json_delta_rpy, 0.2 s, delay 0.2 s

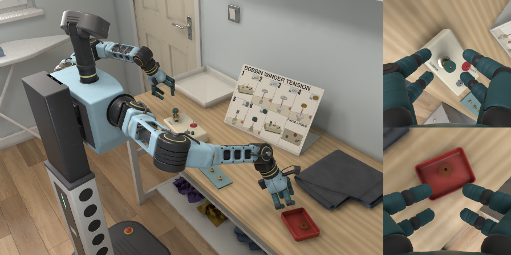R 342 -685 107, 26 -43 -86, -78 -63 8, 32, tips 19 -24 109, 19 25 109, -19 25 109, -19 -24 109. L 454 86 192, 39 -15 -91, 60 -71 37, 40, tips 18 28 131, 19 -28 131, -19 -28 131, -19 28 131. Base. Camera -474 -1162 1032, 54 63 -56, 74 -67 -5

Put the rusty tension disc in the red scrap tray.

{"right": {"position": {"x": 0.3, "y": -0.4, "z": -0.2}}}
